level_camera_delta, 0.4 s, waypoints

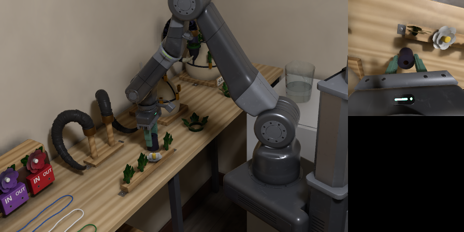R -147 895 1402, 0 100 0, -34 0 -94, 42. Base. Camera 1796, -4 50 87, 100 8 0

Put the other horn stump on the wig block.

R489359575500480500490 B500500500
